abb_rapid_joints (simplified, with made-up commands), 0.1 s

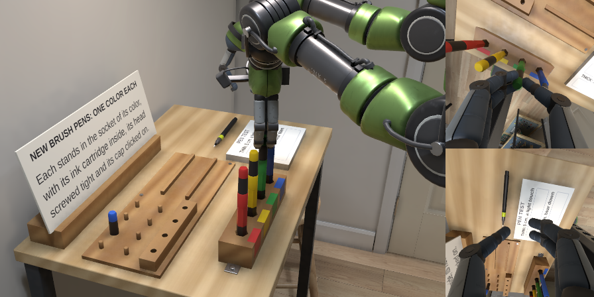R joints 19 2 99 23 -68 144, 525 -332 139, 0 1 -100, -97 -25 0, 30, tips 0 -24 145, 12 23 147, -12 23 146. L joints -35 -2 108 20 -78 146, 396 -36 160, -5 8 -100, 34 -93 -10, 4, tips 0 11 145, 12 -11 146, -12 -10 146. Torso joints 822. Base. Camera 194 777 585, 29 -83 -47, -94 -33 1
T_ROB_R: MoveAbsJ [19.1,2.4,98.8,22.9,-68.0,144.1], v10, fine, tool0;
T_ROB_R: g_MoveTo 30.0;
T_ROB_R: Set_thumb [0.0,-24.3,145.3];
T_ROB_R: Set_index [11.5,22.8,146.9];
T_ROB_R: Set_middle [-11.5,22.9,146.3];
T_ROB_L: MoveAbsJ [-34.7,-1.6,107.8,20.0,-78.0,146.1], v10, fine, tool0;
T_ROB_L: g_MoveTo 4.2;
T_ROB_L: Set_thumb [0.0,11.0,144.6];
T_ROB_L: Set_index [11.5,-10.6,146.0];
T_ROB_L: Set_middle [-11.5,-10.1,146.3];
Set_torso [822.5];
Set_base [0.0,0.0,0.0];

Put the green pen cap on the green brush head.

T_ROB_R: MoveAbsJ [19.1,2.6,98.6,22.9,-68.0,144.1], v10, fine, tool0;
T_ROB_R: g_MoveTo 30.3;
T_ROB_R: Set_index [11.5,23.4,146.8];
T_ROB_R: Set_middle [-11.5,23.0,146.2];
T_ROB_L: MoveAbsJ [-34.7,-1.7,106.2,20.2,-76.4,145.5], v80, fine, tool0;
T_ROB_L: g_MoveTo 0.0;
T_ROB_L: Set_thumb [0.0,-3.0,137.6];
T_ROB_L: Set_index [11.5,1.4,140.0];
T_ROB_L: Set_middle [-11.5,2.9,140.3];
Set_base [0.1,0.1,0.0];
